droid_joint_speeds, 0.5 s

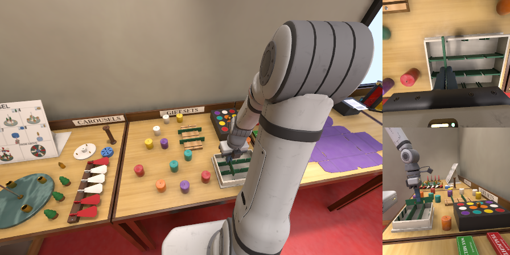R joints 16 14 137 4 25 -22, 406 -94 89, 7 1 -100, 5 -100 0, 3. Torso joints 489. Base. Camera 5 138 705, 71 -10 -69, -14 -99 0

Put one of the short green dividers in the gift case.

[0.01, 0.00, 0.01, -0.02, -0.01, 0.03, 1.00, 0.000, 0.000, 0.000, 0.000]
